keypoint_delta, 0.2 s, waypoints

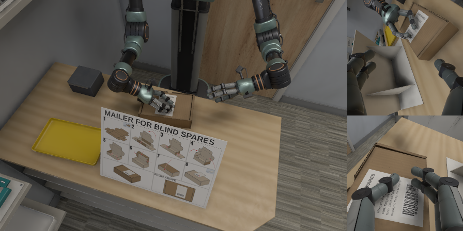R -5 816 571, 86 50 -12, 2 -27 -96, 19, tips 0 -18 145, 12 18 146, -12 18 147. L 168 721 541, -88 47 -6, 42 83 37, 103, tips 0 60 145, 12 -59 147, -12 -60 147. Base. Camera 905, 1 84 53, 100 -1 0

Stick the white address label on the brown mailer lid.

R505503531500499497500501506t500500500m500499500 L500499501502504502498497499t500500501i500500501m500500500 B500500500
